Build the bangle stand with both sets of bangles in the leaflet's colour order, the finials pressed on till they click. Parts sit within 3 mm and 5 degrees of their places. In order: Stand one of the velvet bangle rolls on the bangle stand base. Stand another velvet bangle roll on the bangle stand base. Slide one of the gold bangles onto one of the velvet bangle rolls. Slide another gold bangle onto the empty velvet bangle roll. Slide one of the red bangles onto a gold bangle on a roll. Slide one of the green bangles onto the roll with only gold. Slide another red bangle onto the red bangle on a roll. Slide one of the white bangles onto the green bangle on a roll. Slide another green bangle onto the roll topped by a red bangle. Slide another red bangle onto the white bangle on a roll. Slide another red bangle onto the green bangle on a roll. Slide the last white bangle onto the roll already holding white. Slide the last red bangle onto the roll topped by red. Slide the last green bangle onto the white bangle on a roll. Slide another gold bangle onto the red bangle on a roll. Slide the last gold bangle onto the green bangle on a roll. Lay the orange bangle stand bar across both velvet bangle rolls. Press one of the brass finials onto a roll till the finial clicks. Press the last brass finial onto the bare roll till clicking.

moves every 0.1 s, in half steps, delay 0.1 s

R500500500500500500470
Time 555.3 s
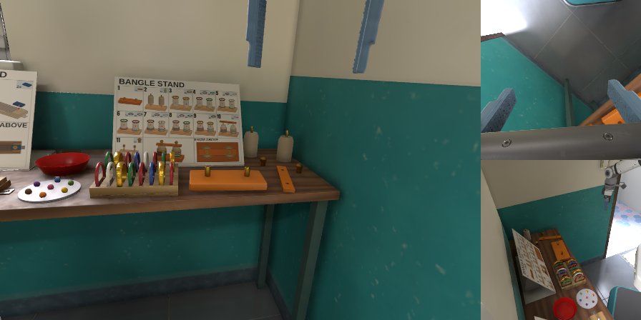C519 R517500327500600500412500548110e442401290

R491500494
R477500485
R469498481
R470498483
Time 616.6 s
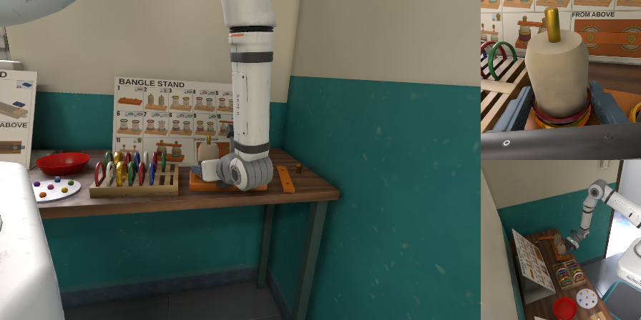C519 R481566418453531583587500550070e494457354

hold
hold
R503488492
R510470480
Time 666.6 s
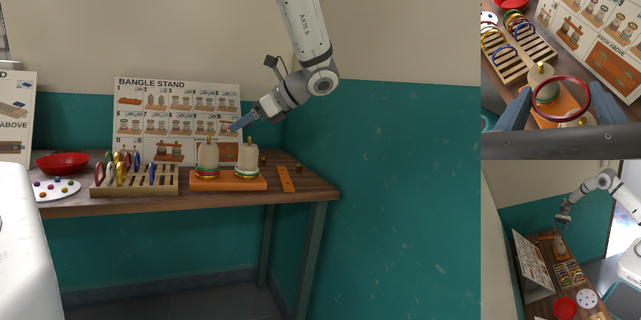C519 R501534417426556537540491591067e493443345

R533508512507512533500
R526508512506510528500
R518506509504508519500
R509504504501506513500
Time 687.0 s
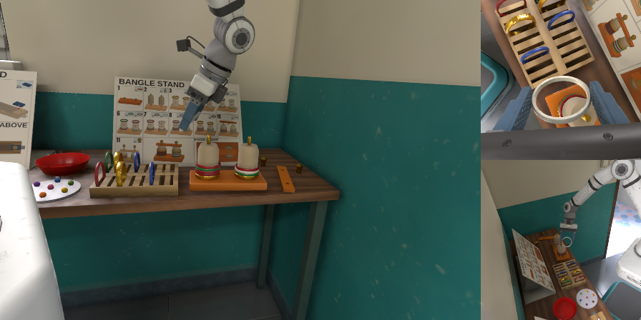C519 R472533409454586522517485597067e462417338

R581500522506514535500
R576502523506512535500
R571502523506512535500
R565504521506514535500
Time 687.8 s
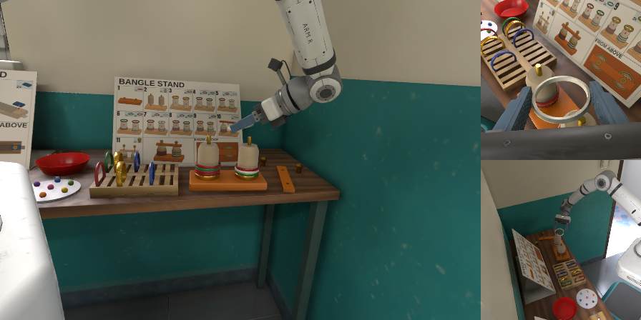C519 R502535418423551540542492591067e493444345

R538508515505512529500
R528508511504510524500
R519506508503506517500
R509502504502504508500
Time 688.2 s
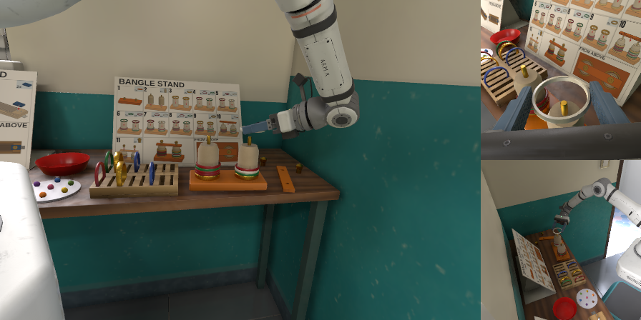C519 R509537421418533547549500587067e502458346

hold
hold
hold
R492520502
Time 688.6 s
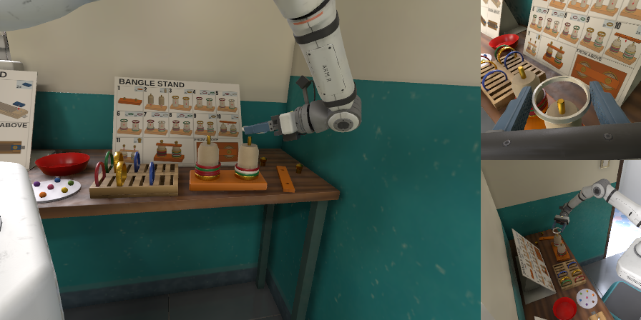C519 R510537421418531548550500586067e503460346

R485540505
R485552505502500501500
R491556503
R496564499
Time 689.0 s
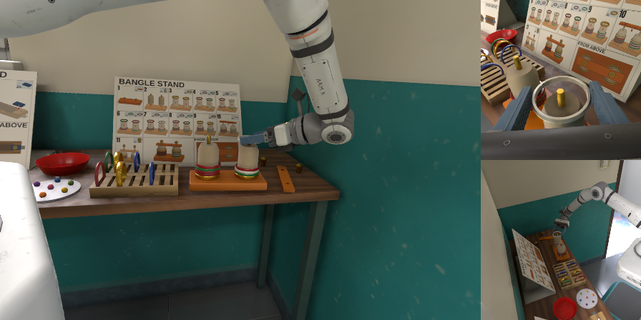C519 R508546422418531548550500586067e504464348

R498568499
R500558500
R500542500
R500522500
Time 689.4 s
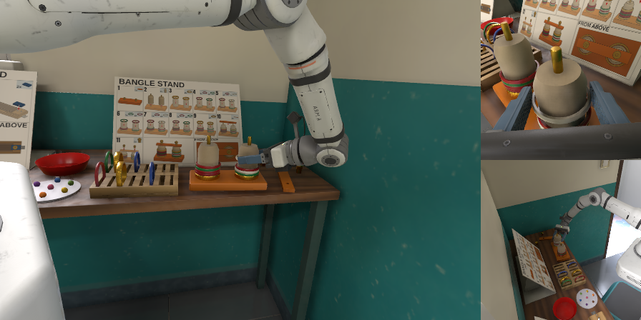C519 R507559422418530548550500586067e506474350

hold
hold
hold
R500500500500500500510
hold
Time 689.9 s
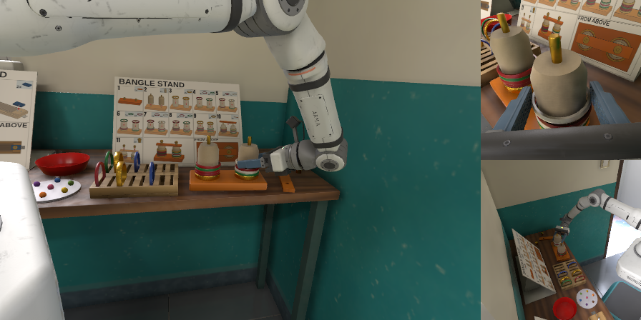C519 R508560422418531548550500586067e506477350

hold
hold
R506490494
R522476485
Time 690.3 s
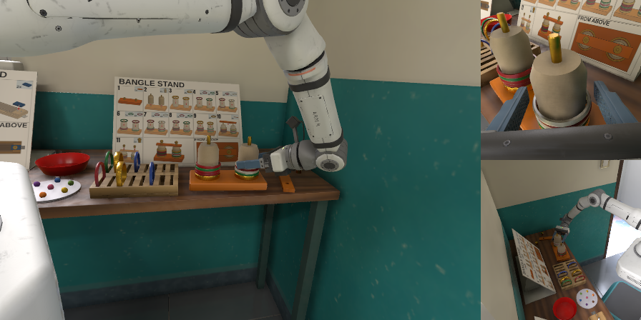C519 R508560422418531548550500586077e506477350

R534458477499498497500
R541440470498496492500
R529432471498494482500
R502438475496490473500
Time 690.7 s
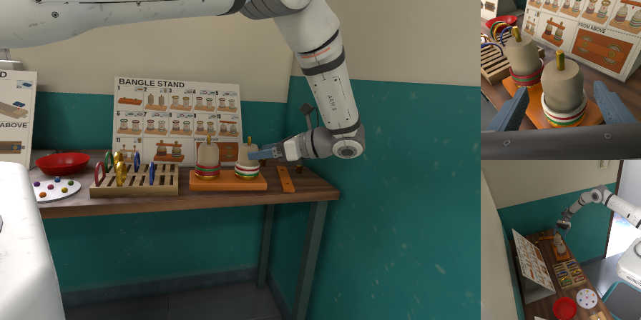C519 R515550417419535546549498587077e508471346

R476450482495488468500
R459460485494486465500
R446468484494486465500
R433476482494486465500
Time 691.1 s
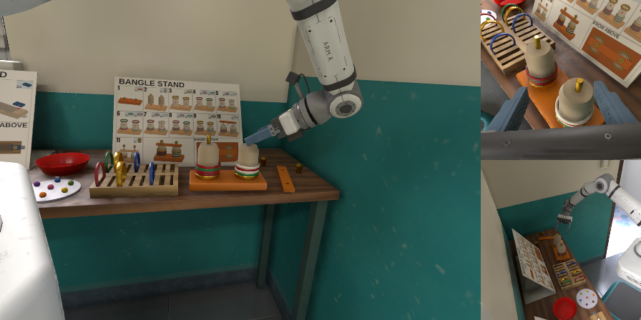C519 R509540413426555538540491591077e500451343

R420486483493486467500
R408496483493488467500
R402504481495488468500
R402504481495488468500
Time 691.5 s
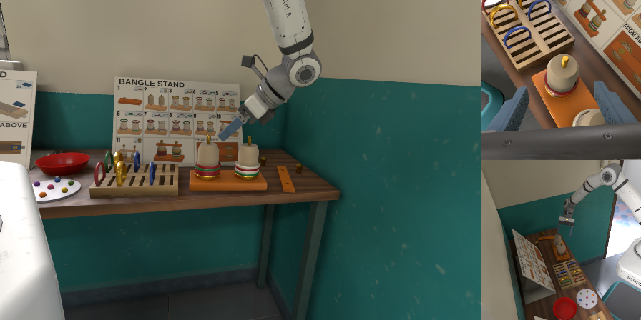C519 R491538409439574529528486595077e484433342

R402506481494488470500
R401506483494488470500
R401506483495488468500
R403504484495488468500
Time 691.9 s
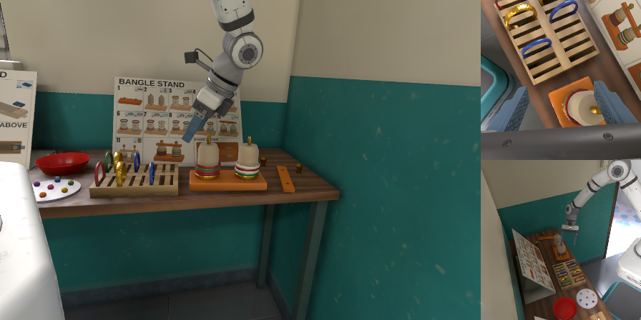C519 R470540405456587521516484597077e466420340

R403504484494488470500
R403504484495488471500
R406506484496488469500
R408510483495488468500
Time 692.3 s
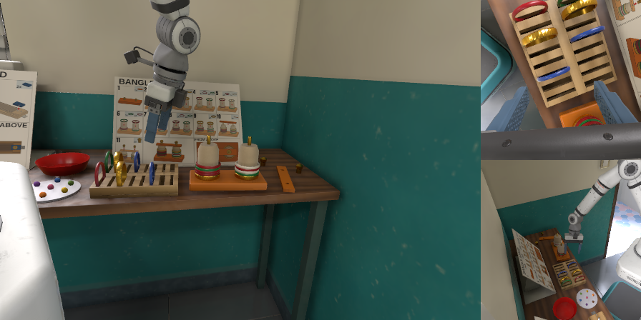C519 R449541402476596515504486599077e449413337

R416518483493488467500
R425524487494488465500
R434528488494488465500
R443534489495488468500
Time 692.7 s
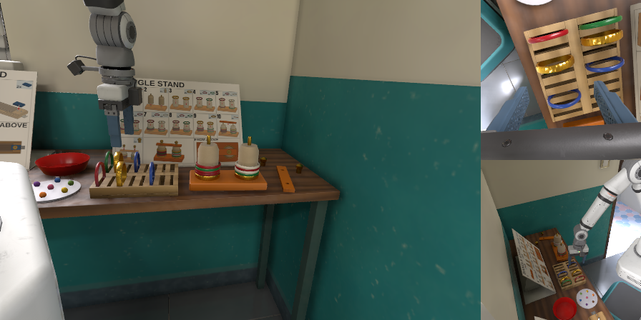C519 R431545399500600510491490599077e433412337

R453536491495488468500
R459536493495488468500
R466532494496490473500
R474524495499492480500
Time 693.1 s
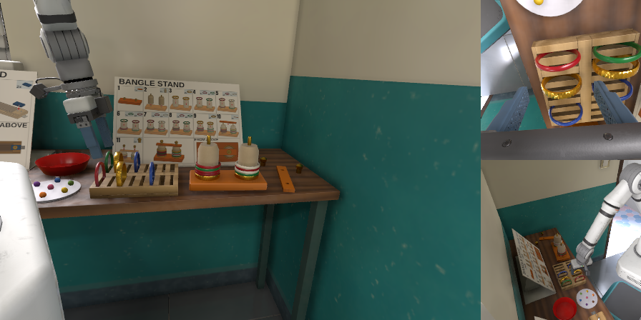C519 R421553397523597507481498598077e420416343

R488514497499496487500
hold
R500502500
hold
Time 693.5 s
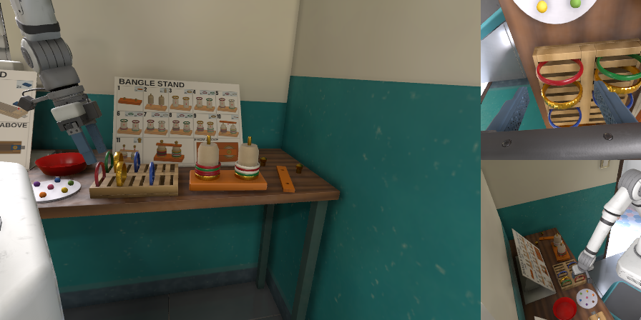C519 R418555396530595507478500598077e414420346

hold
R500514500
R500532500
R500546500
R501548498
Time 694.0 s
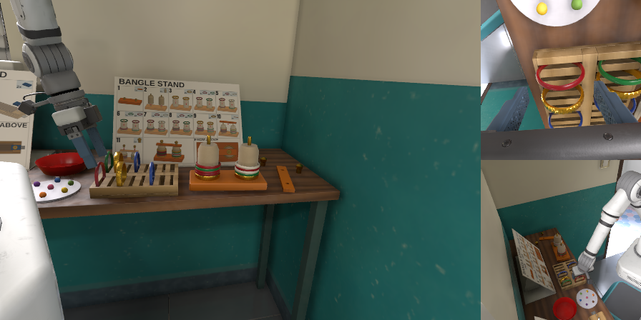C519 R418559396530595507478500598077e414422349

R501540498
R500530500
R500520500
R500510500
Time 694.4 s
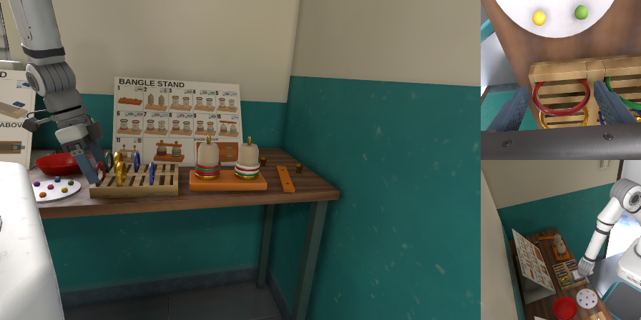C519 R418568396530595507478500598077e412428354

hold
hold
R500500500500500500486
hold
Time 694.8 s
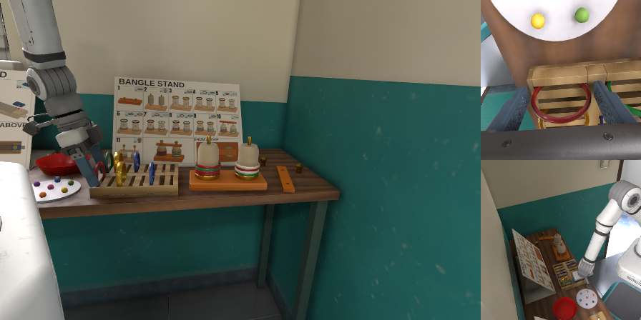C519 R418569396530595507478500598077e412428355

hold
hold
R500496500
R500476500
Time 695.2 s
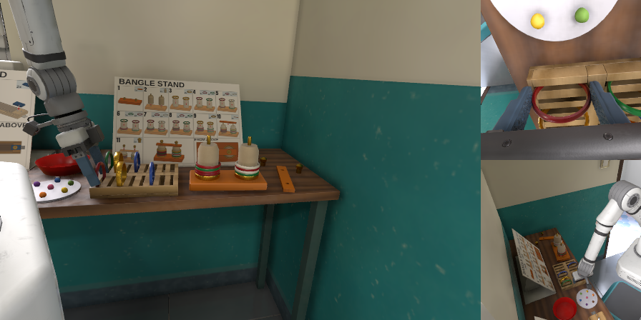C519 R418569396530595507478500598067e412429355

R500450500
R501420498
R503404499501502503500
R510408499504508512500
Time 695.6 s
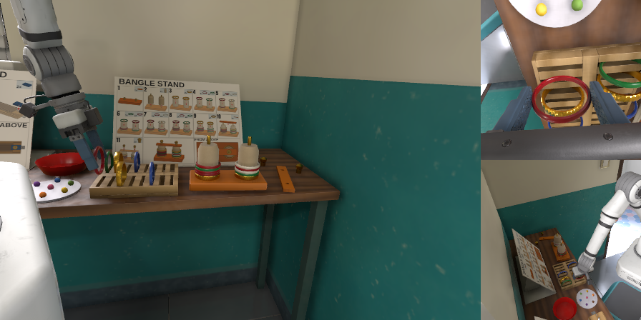C519 R418556396530595507478499598067e414422349

R519424500509514523500
R525442502513518528500
R528454504514520530500
R533464505514520530500
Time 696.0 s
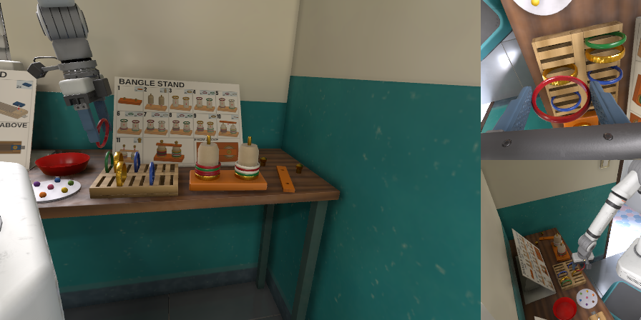C519 R423541396514598512490490599067e423411334

R536470507514520530500
R541476507512520529500
R546482511512520529500
R551490514514520530500
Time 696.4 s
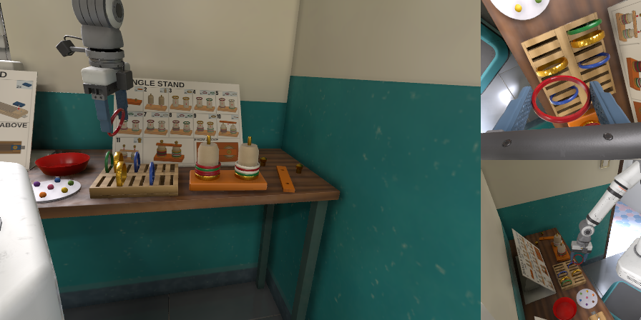C519 R431535398494598520508480598067e432406326

R554494516514520530500
R557498518514520530500
R559498519515520529500
R559498519515520529500
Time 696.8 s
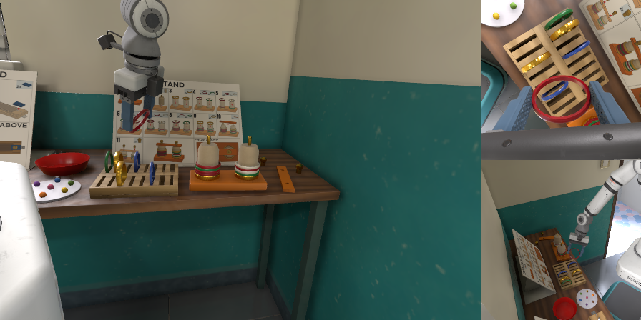C519 R443534401476592532528475593067e441407326

R559498519516520530500
R559498519515520531500
R559498519514520530500
R556498520514520530500
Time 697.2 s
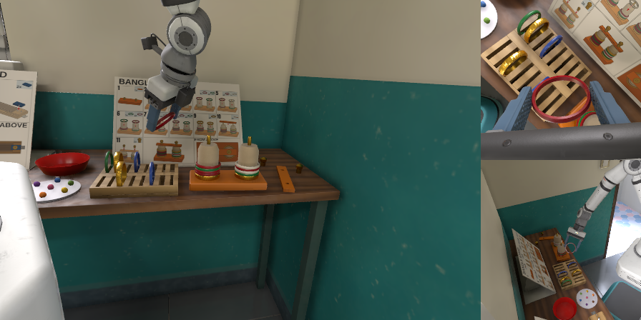C519 R456533405462581546547474584067e452410329

R555498519515520529500
R550500518515520529500
R547502516514520530500
R542506516514520530500
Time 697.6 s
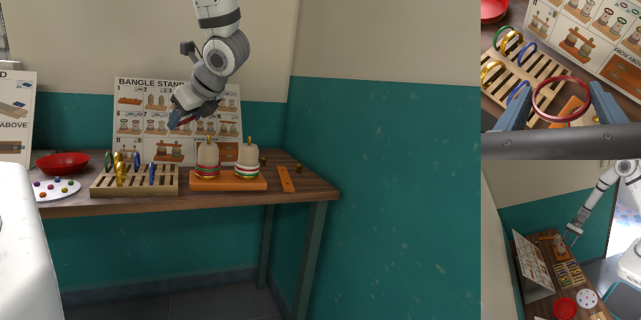C519 R468533409454566560565479573067e464415333

R540506516514520530500
R535508516515520531500
R532508516516520530500
R531510515515520529500
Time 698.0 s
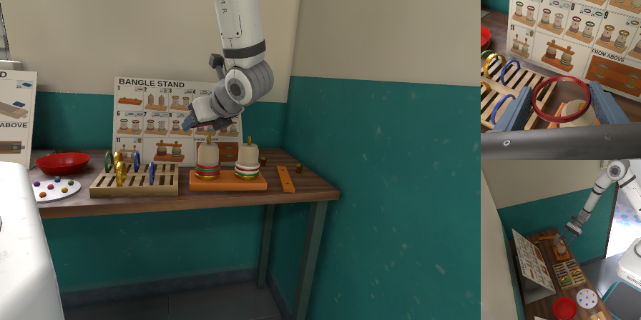C519 R476535413451547573578488561067e476423337

R527508513511518527500
R521506509510514521500
R514504507507510514500
hold
